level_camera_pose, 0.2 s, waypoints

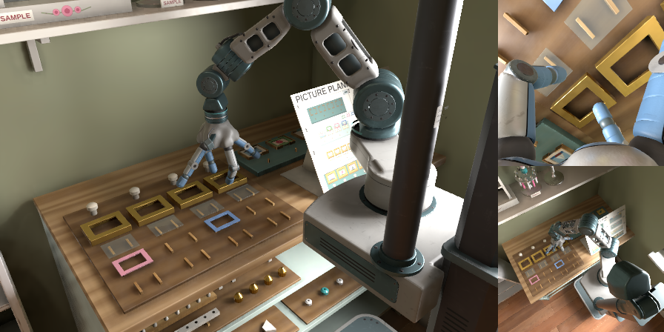R -97 572 1014, 1 100 0, -59 0 81, 58, tips 0 -39 158, 124 0 138, 0 39 158, -123 0 138. Base. Camera 645, -2 48 88, 100 4 0
R476643503501600500441500581058t500500500i500500500m500500500r500500500 B500500500

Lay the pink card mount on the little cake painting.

R468643492500600500441501580058i499500500
